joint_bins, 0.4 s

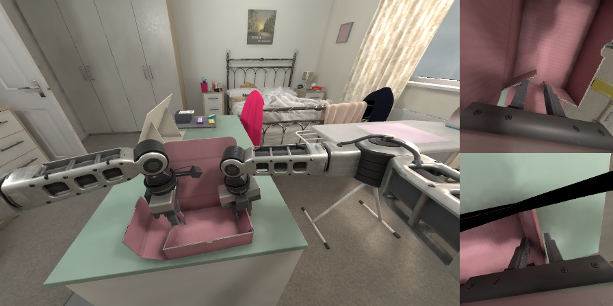R joints 85 25 -97 97 81 -89 71, 431 -95 39, 1 -15 -99, 4 -99 15, 32. L joints 81 35 -86 105 81 -87 -17, 428 105 72, 5 -4 -100, -100 -6 -4, 32. Torso joints 364. Base. Head -8 32. Camera 127 -12 459, 84 -12 -53, -14 -99 0

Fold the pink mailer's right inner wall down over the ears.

126 137 132 132 130 135 123 36 128 128 128 128 128 128 128 75 128 128 128 128 128 128
